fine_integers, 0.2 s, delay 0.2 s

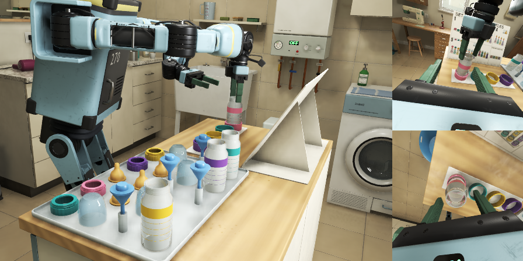R 537 16 136, -1 0 -100, 25 -97 0, 72. L 437 117 162, 89 -42 -18, -43 -90 -1, 74. Base. Camera 509 -1300 416, -8 95 -31, 99 10 5
53730,1578,13638,31150,3971,-161,7222,43671,11696,16153,21642,-4942,18073,7400,0,0,0

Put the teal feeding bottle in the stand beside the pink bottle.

53589,-6055,17450,31145,3982,-157,7522,43669,11694,16142,21651,-4941,18069,7400,-22,-6,-1
